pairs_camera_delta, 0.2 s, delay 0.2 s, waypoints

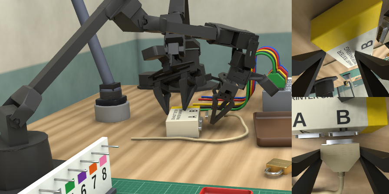R 170 50 1114, -34 91 25, 14 -21 97, 54. L 73 28 1143, -2 91 -41, 77 -25 -59, 51. Camera 1160, -7 -98 -20

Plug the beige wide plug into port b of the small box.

R: position x=-2 y=+5 z=+5 rotation rx=-0.1 ry=+0.2 rz=+0.4 grip=-4 | L: position x=+0 y=+0 z=+0 rotation rx=+0.1 ry=-0.7 rz=+0.3 grip=+1
